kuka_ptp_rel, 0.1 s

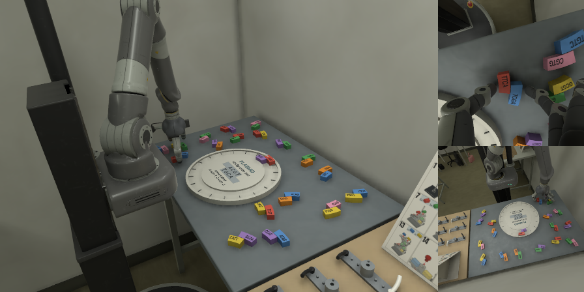R joints -46 29 10 126 -18 27 -13, 307 350 30, 1 2 -100, 32 95 3, 58, tips 0 -42 176, 30 125 157, 0 39 178, -30 125 157. Torso joints 792. Base. Camera -64 -889 720, 37 80 -47, 88 -46 -9

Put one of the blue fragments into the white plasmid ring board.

PTP_REL {A1 -0.01, A2 0.05, A3 -0.01, A4 -0.01, A5 -0.01, A6 -0.04, A7 0.03}
GRIP(49.1)
SET_thumb({thumb_x 0.0, thumb_y 1.4, thumb_z 0.0})
SET_middle({middle_x 0.0, middle_y -1.5, middle_z 0.0})
